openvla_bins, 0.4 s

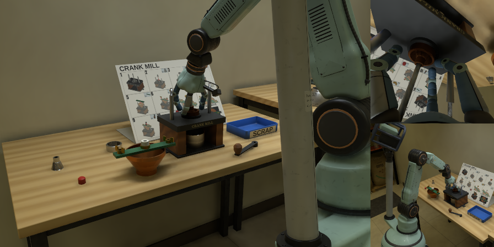R -5 -48 1087, -23 76 60, -85 15 -51, 51, tips 0 -73 147, 12 7 146, -12 7 147. Base. Camera 431, -1 -95 -31

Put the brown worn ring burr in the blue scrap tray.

128 130 129 128 128 130 91 128 128 128 128 127 129 128 128 128 128 128 128
